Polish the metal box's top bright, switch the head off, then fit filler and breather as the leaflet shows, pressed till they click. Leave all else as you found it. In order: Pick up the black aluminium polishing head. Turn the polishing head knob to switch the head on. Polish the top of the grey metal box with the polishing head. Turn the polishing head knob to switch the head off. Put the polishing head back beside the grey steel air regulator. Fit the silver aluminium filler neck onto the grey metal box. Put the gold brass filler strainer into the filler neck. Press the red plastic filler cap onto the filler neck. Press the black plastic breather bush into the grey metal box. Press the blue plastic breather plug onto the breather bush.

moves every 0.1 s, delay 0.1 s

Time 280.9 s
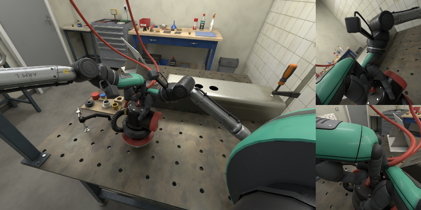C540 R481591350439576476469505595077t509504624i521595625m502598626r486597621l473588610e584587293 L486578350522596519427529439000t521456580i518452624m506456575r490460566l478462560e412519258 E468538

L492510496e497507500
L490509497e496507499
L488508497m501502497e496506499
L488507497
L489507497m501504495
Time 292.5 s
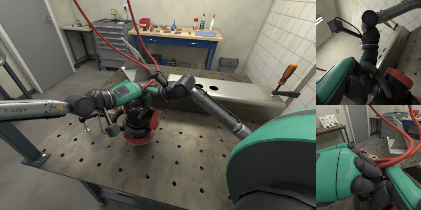C540 R481589350439577479469502595077t509504624i521595625m502598626r486597621l473588610e584587294 L486580349526580554431554452000t521456580i517452625m506456574r490459567l478462560e406520254 E468538

hold
Lr500502498
hold
Li499500500
hold
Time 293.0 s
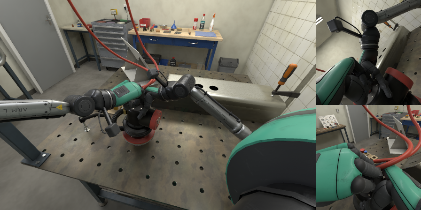C540 R480589350439577479469502595077t509504624i521595625m502598626r486597621l473588610e584587294 L486580349526580554431554452000t521456580i518453624m506456574r490460567l478462560e406520254 E468538

Li499499500
Li500499500r501501498
Li500499500
hold
Li500498501
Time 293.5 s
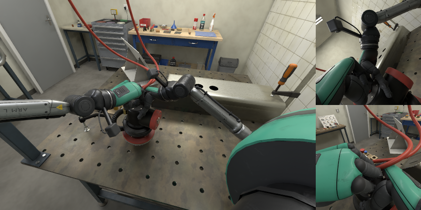C540 R480589350439577479469502595077t509504624i521595625m502598626r486597621l473588610e584587294 L486580349526580554431554452000t521456580i518454624m506456574r490460566l478462560e406520254 E468538

Li500498501
L498502497
L497503496
L496502494r500501498
L494501493
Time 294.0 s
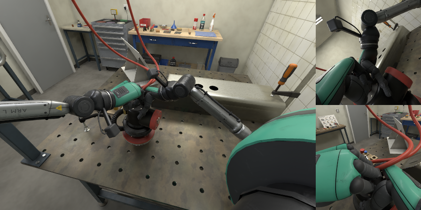C540 R480589350439577479469502595077t509504624i521595625m502598626r486597621l473588610e584587294 L486580348526580554431554452000t521456580i518453624m506456574r491460566l478462560e405520254 E468538

L493500493r499500499
L494501493
L494500493
L494499493
L496499495
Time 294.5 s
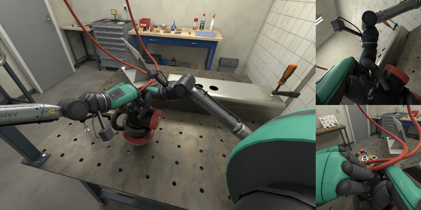C540 R481589350439577479469502595077t509504624i521595625m502598626r486597621l473588610e584587294 L482581346526580553431554452000t521456580i518452625m506456574r490460565l478462560e402520251 E468538

Li500502499
L499499498
Lr501500500
Li499499501r501500501
Li499498501
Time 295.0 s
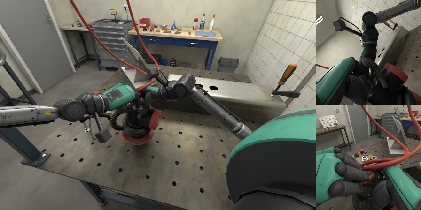C540 R481589350439577479469502595077t510504624i521595625m502598626r486597621l473588610e584587294 L481581345526581553431554452000t521456580i518453624m506456574r490460565l478462560e401521250 E468538

Li499500500
hold
hold
hold
hold
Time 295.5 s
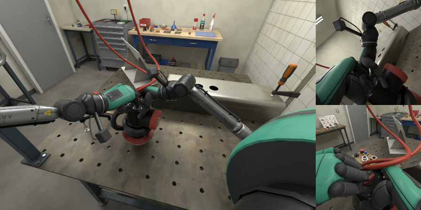C540 R481589350439577479469502595077t510505624i521595625m502598626r486597621l473588610e584587294 L481581345526581553431554452000t521456580i517453624m506456574r491460566l478462560e401521250 E468538

hold
Lr499500500
Li499499500
hold
hold
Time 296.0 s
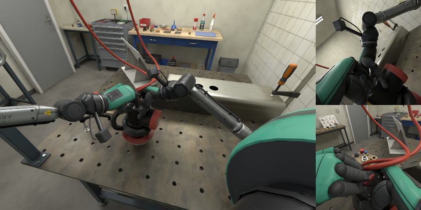C540 R481589350439577479469502595077t510505624i521595625m502598626r486597621l473588610e584587294 L481581345526581553431554452000t521456580i517453624m506456574r490460566l478462560e401521250 E468538

Li499498501
hold
hold
Li500501500
Li499500500
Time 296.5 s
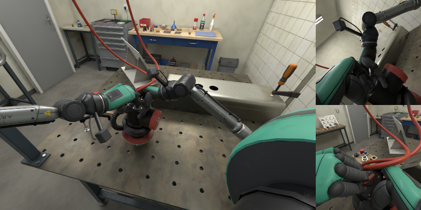C540 R481589350439577479469502595077t510505624i521595625m502598626r486597621l473588610e584587294 L481581345526581553431554452000t521456580i517452625m506456574r490460566l478462560e401521250 E468538

Lr501500500
hold
Li499499500
hold
Lr499500500
Li499497501
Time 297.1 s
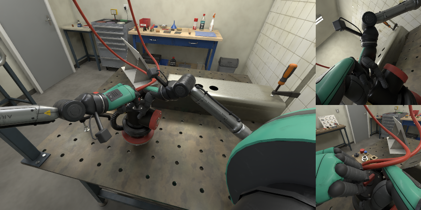C540 R481589350439577479469502595077t510505624i521595625m502598626r486597621l473588610e584587294 L481581345526581553431554452000t521456580i517454624m506456574r491460566l478462560e401521250 E468538

hold
hold
hold
hold
hold
L499485494
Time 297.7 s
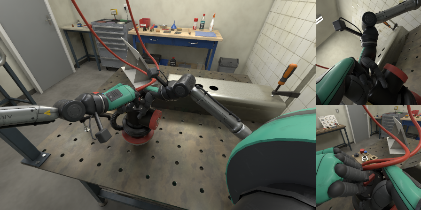C540 R481589350439577479469502595077t510505624i521595625m502598626r486597621l473588610e584587294 L481581345526581553431554452000t521456580i517452624m506456574r490460566l478462560e401521250 E468538

L495472488500500500500
L483469479499500500500i499499500
R500494498501499500500 L469474472497501500500i500501500
R493494495501493500500 L460478469496502499500i500501500
R484495492501486499500 L456483467496502499500
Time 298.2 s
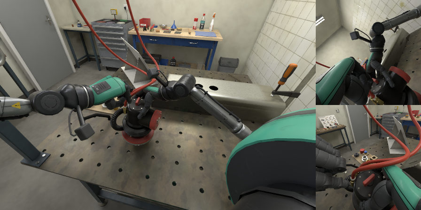C540 R481589350439577479469502595077t509504624i521595625m502598626r486597621l473588610e583587294 L476571339526581552431554451000t521456580i517452625m506456574r490460566l478462560e394516240 E468538

R480495491501482499500 L457489464496501499500e471526450
R481495491501482499500 L460492462496501499500
R482495491501482499500 L461494460496502500500
R482496491501482499500 L462495458496502500500
R481495491501482500500 L462494458496502499500
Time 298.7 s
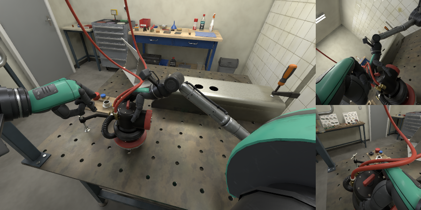C540 R471591345450578462442502581077t509504624i521595625m502598626r486597621l473588610e577586301 L452565320528584546431551449000t521456580i517453624m506456574r490460566l478462560e380528214 E468538

R480495491501482500500 L462495459496502499500
R480495491501483499500 L462495459496502499500
R480495491501483499500 L462495459496502500500
R481494491501482499500 L462495459495501500500
R481495491501482500500 L462495459495501499500
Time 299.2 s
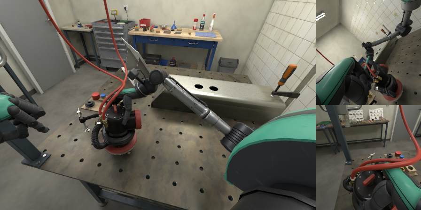C540 R461592340466579448418503558077t509504624i521595625m502598626r486597621l473588610e564585309 L431562300530587540430548447000t521456580i517453624m506456574r490460566l478462560e379534188 E468538

R480495491501482500500 L461494459496502499500
R479495491501483499500 L461495459496502500500
R479494491501483499500 L461495460496502500500
R480495490501482500500 L461495460496501499500
R480495490501482500500 L461495459496501499500
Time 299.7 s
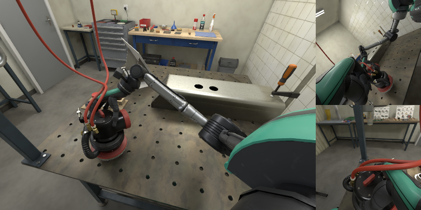C540 R450592335486579440404504528077t509504624i521595625m502598626r486597621l473588610e547582314 L411560279531589534430545445000t521456580i517453624m506456574r490460566l478462560e385535169 E468538

R480496490501483499500 L462495459496502500500
R482500492502485499500 L462494459496502500500
R486507493502488500500 L464495462496502500500e505503490
R493511496501493500500 L478497475e502503495
R499513499 L493499490498501500500e500502499
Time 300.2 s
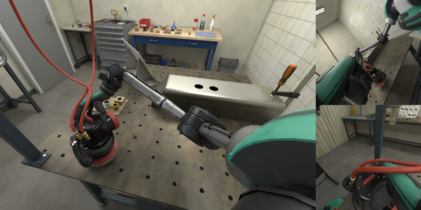C540 R441595331505579440400505499077t510504624i521595625m502598626r486597621l473588610e530576317 L390557259533590528429543444000t521456580i517453624m506456574r490460566l478462560e390536160 E468538

R502509501 Le499500501
R502507501 L502499499499500500500
R501501500
hold
hold
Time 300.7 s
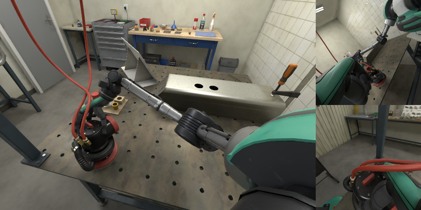C540 R440602330506579440400505497077t512504624i521595625m502598626r486596621l473588610e529577315 L388556256533591526429542444000t521456580i517453624m506456574r490460566l478462560e390536160 E468538

R501497500
R501497500500500501500
hold
L501500500
hold
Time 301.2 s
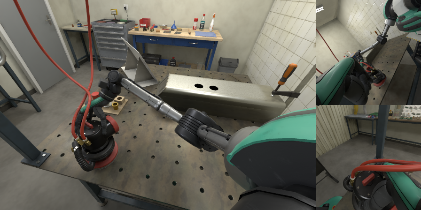C540 R440602330506580440400505497077t512504624i521595625m502598626r486596621l473588610e529578315 L388557256533591526429542444000t521456580i517453624m506456574r490460566l478462560e390536160 E468538

hold
hold
L502499499
hold
L501499499
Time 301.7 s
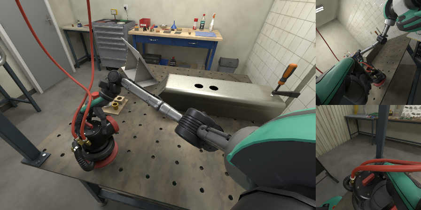C540 R440602331506580440400505497077t512504624i521595625m502598626r486596621l473588610e529578315 L388557257533591526429542444000t521456580i517453624m506456574r490460566l478462560e390536160 E468538

hold
hold
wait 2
R501495501500500500500
hold
R500495500
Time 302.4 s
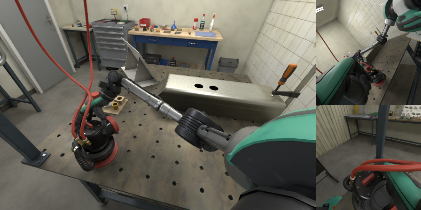C540 R440602331506580440400505497077t512505624i521596625m502598626r486596621l473588610e529577315 L388557257533591526429542444000t521456580i517453624m506456574r490460566l478462560e390536160 E468538

hold
R501495500500500500500
hold
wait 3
R501499499t507555485i499471500m502479499l500501500
Rt505533499i499486503m502487500r501499501l499507498
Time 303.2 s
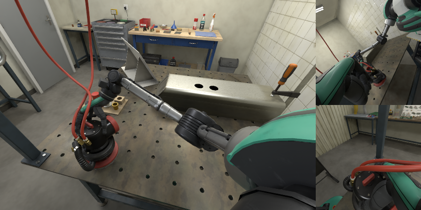C540 R440602331507580440400506497077t512504624i521595625m502598626r486596621l473588610e529577315 L388557257533591526429542444000t521456580i517453624m506456574r490460566l478462560e390536160 E468538

Rt503498502i499502501m502502500r501507501l500509496
Rt503485499i499506500m502507499r501507500l500513494
Rt503482497i500506499m501508499r501509499
Rt503484496i501506498r500505499l499509495
Rt501495499m500502500
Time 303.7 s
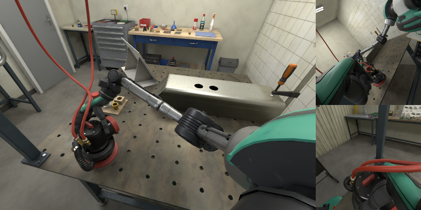C540 R440601331506580440400505497096t515489623i521605624m504606625r488606621l473600605e529577316 L388557257533591526429542444000t521456580i517453624m506456574r490460566l478462560e390536160 E468538

hold
Rt499503501m500499500
hold
R499497503i500498500
R499490508500500501500i500496501
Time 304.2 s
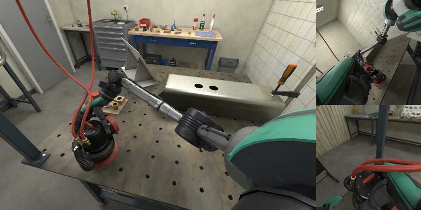C540 R440601331506580440400506497096t515488623i521607623m504606625r487607621l473601604e529578316 L388557257533591526429542444000t521456580i517453624m506456574r490460566l478462560e389536160 E468538

R499481515i500495502
R501471523500501500500i500495502
R508467529500504500500i499494502
R520471533500507500500i499495501
R531477534500511500500i500496501
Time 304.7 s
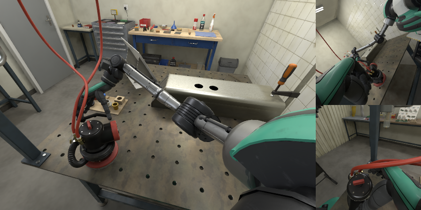C540 R442589342504580440400505500096t515488623i521599626m504606625r487607621l473601604e527570320 L388557257533591526429542444000t521456580i517453624m506456574r490460566l478462560e390536160 E468538

R538481534500513500500i500497501
R540485531503513500500i500499500
R540489526507513500500i500507499
R540492521510514500500i500510498
R539495519512514499500
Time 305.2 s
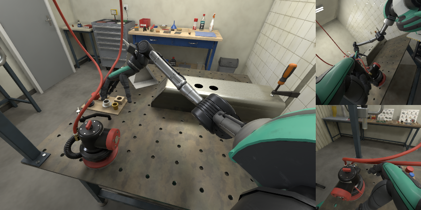C540 R462581358490584446403503524096t515488623i521601626m504606625r487607621l473601604e542569323 L388557257533591526429542444000t521456580i517453624m506456574r490460566l478462560e389536160 E468538

R538496518512513499500
R538496518512512500500e543500493
R538496517513512500500
R538497517513513499500
R538497518512513499500
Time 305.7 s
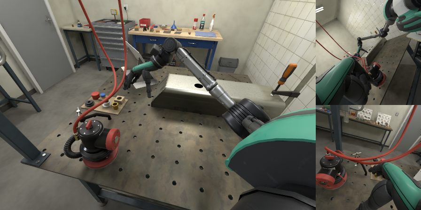C540 R482579368480594471412495547096t515488623i521604625m504606625r487607621l473601604e565571319 L388556257533591526429542444000t521456580i517453624m506456574r490460566l478462560e389536160 E468538

R538497518512513499500
R537497517513513500500
R537497517513513500500
R537497517513513499500
R537497517512513499500
